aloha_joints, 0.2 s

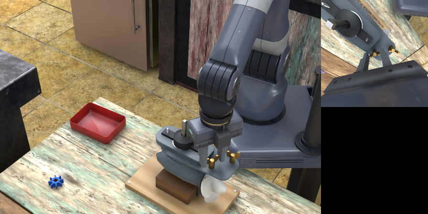R joints -61 17 104 0 60 -51, 226 304 997, -1 -1 -100, -93 -37 2, 34. Torso joints 506. Camera 351 1047 1790, -1 -76 -65, -100 1 0
[-1.066, 0.292, 1.815, 0.007, 1.053, -0.887, 0.31, 0.506]

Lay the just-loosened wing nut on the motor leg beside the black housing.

[-1.067, 0.294, 1.815, 0.006, 1.052, -0.886, 0.39, 0.506]
